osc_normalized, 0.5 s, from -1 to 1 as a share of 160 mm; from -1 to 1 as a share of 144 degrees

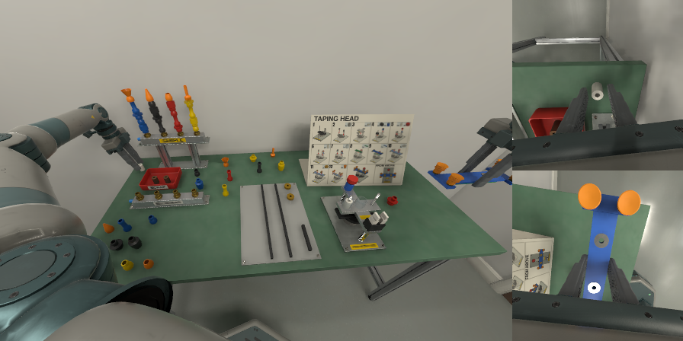R 767 -386 198, 0 0 -100, -86 -50 0, 37. L 464 823 35, 12 -15 -98, 78 62 0, 38. Base. Head 26 42. Camera 131 39 579, 67 32 -67, 44 -90 0

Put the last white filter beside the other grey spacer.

[0.000, 0.000, 0.000, 0.000, 0.000, 0.000, 0.60, 0.001, -0.002, -0.037, 0.000, 0.000, 0.000, 0.41, 0.000, 0.000, 0.000, 0.000, 0.000]
